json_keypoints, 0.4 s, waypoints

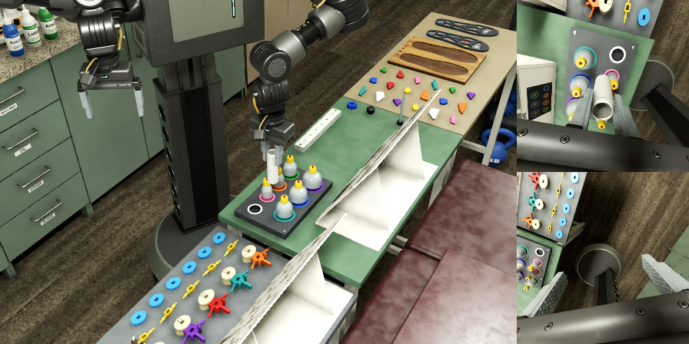R 364 -342 382, 0 0 -100, -42 -91 0, 110. L 476 16 183, 0 0 -100, -88 -47 0, 28. Base. Camera 1532 -535 1125, -69 33 -64, 45 89 -2
{"right": {"points": [363.9, -342.1, 501.9, 391.4, -283.3, 381.8, 336.5, -401.1, 381.9]}, "left": {"points": [476.1, 15.5, 303.0, 454.5, 4.5, 183.0, 496.9, 27.4, 182.9]}, "base": [0.0, 0.0, 0.000]}

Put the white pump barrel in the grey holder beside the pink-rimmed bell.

{"right": {"points": [364.0, -341.7, 501.6, 391.5, -283.0, 381.6, 336.5, -400.8, 381.7]}, "left": {"points": [474.0, -39.2, 251.4, 457.6, -48.1, 131.4, 490.7, -30.2, 131.4]}}
